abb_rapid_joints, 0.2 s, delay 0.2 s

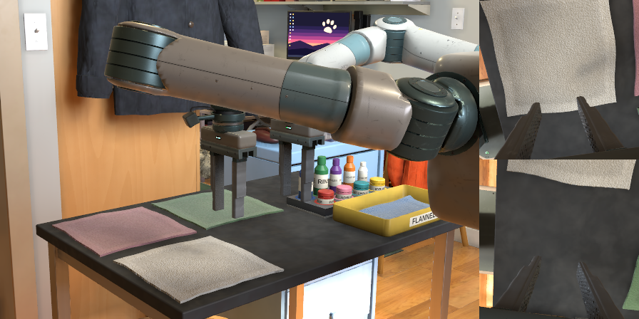R joints 104 5 -102 104 -79 76 8, 488 82 871, -1 -1 -100, 100 -3 -1, 56. L joints 112 54 -115 125 97 -77 -24, 492 275 871, 0 -1 -100, 100 -2 0, 56. Torso joints 595. Base. Camera -535 1108 1274, 75 -63 -22, -64 -77 1
T_ROB_R: MoveAbsJ [103.9,5.4,-102.4,104.4,-78.8,76.4,7.9], vmax, fine, tool0;
T_ROB_R: g_MoveTo 55.8;
T_ROB_L: MoveAbsJ [112.3,53.6,-115.0,124.9,96.9,-76.9,-23.7], vmax, fine, tool0;
T_ROB_L: g_MoveTo 55.6;
Set_torso [594.8];
Set_base [0.0,0.0,0.0];

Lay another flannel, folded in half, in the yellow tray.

T_ROB_R: MoveAbsJ [101.4,-8.1,-101.7,89.7,-78.5,76.9,7.1], vmax, fine, tool0;
T_ROB_L: MoveAbsJ [113.6,66.1,-118.3,121.2,94.4,-79.6,-38.9], vmax, fine, tool0;
Set_torso [593.0];
Set_base [-0.1,0.0,0.0];
